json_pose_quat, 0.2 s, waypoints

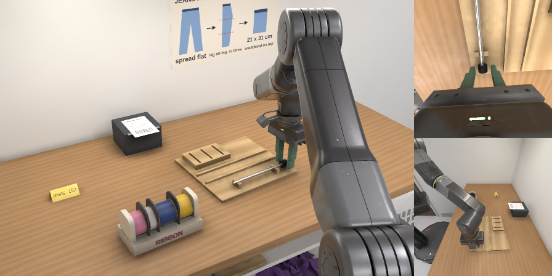R 355 -609 34, 0 0 -100, 87 -50 0, 36. Camera 60 507 737, 38 -79 -49, -90 -44 1
{"arm": {"position": [0.355, -0.609, 0.034], "rotation": [0.002, -0.866, -0.500, 0.001], "gripper": 0.036}}

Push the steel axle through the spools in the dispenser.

{"arm": {"position": [0.355, -0.609, 0.030]}}
